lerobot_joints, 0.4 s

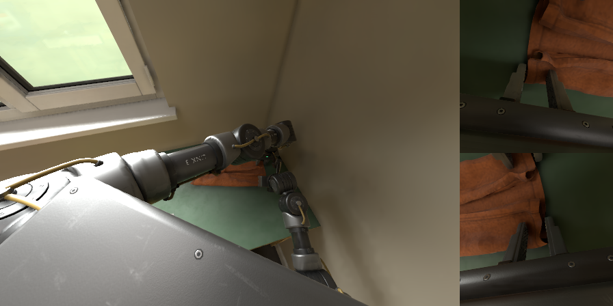R joints 9 -6 -25 95 -13 -76 16, 508 -1 18, 41 28 -87, 41 -91 -10, 27. L joints 71 -22 -133 16 -65 22 -16, 604 43 15, 3 12 -99, -41 91 10, 31. Torso joints 825. Base. Head 22 53. Camera 118 27 713, 56 23 -80, 38 -93 0
{"right_j1.pos": 9.2, "right_j2.pos": -6.0, "right_j3.pos": -25.3, "right_j4.pos": 94.9, "right_j5.pos": -13.3, "right_j6.pos": -76.1, "right_j7.pos": 16.4, "right_grip.pos": 25, "left_j1.pos": 71.3, "left_j2.pos": -21.6, "left_j3.pos": -133.5, "left_j4.pos": 16.5, "left_j5.pos": -64.9, "left_j6.pos": 21.7, "left_j7.pos": -15.6, "left_grip.pos": 28, "t1.pos": 824.9, "forward.pos": 0.0, "left.pos": 0.0, "turn_left.pos": 0.0, "pan.pos": 22.0, "tilt.pos": 53.0}

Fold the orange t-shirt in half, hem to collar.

{"right_j1.pos": 9.0, "right_j2.pos": -6.2, "right_j3.pos": -25.2, "right_j4.pos": 94.7, "right_j5.pos": -13.4, "right_j6.pos": -76.0, "right_j7.pos": 16.3, "right_grip.pos": 23, "left_j1.pos": 71.4, "left_j2.pos": -22.2, "left_j3.pos": -138.1, "left_j4.pos": 16.8, "left_j5.pos": -63.7, "left_j6.pos": 25.4, "left_j7.pos": -13.1, "left_grip.pos": 23, "t1.pos": 824.8, "forward.pos": 0.0, "left.pos": 0.0, "turn_left.pos": 0.0, "pan.pos": 21.9, "tilt.pos": 53.0}
